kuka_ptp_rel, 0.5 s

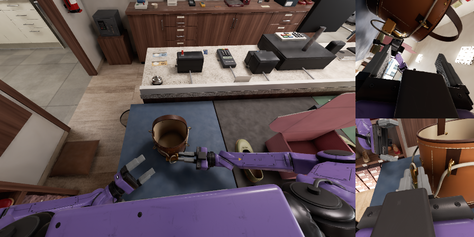R joints 42 68 80 124 33 -30 -161, 299 -42 933, 20 98 -8, 98 -20 0, 15. L joints 48 83 58 136 70 -53 -79, 267 114 967, 55 -84 2, 34 25 91, 94. Torso joints 825. Base. Head -6 56. Camera 121 -7 1529, 56 -6 -83, -10 -99 0

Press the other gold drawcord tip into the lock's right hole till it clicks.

R: PTP_REL {A1 2.62, A2 12.49, A3 -3.73, A4 5.29, A5 -5.17, A6 -7.33, A7 7.52}
R: GRIP(40.4)
L: PTP_REL {A1 0.04, A2 0.02, A3 0.02, A4 -0.03, A5 -0.03, A6 0.01, A7 0.12}
L: GRIP(94.0)
